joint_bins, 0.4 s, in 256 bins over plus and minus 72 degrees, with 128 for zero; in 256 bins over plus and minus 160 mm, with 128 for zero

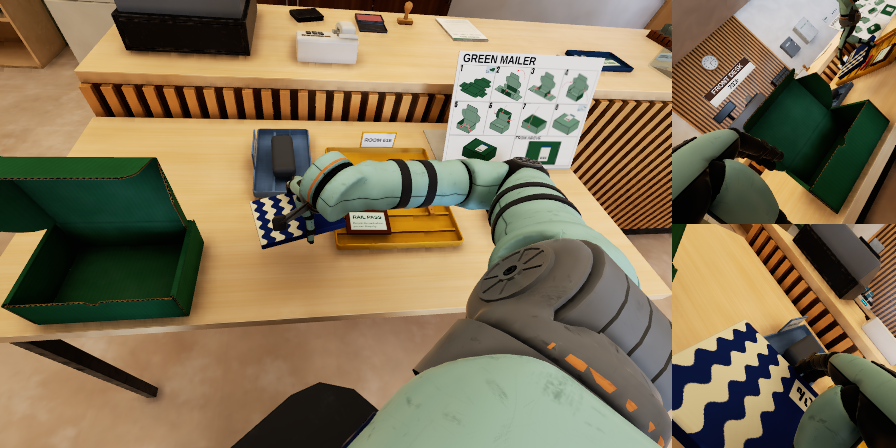R joints 31 67 -34 136 66 -111 117, 424 -272 898, 4 0 -100, 95 -32 3, 81, tips 14 -21 97, 18 100 97, 3 99 100. L joints 3 80 3 116 132 -49 -33, 431 301 983, 23 -32 -92, -53 75 -40, 81, tips 13 10 103, 17 -89 104, 3 -89 105. Torso joints 238. Base. Head -41 46. Camera 120 -52 1356, 42 -45 -79, -64 -76 9

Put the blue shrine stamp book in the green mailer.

147 99 107 130 142 86 161 255 128 128 128 128 128 128 128 128 128 128 128 128 128 128 128 128 255 128 128 128 128 128 128 128 128 128 128 128 128 128 128 128
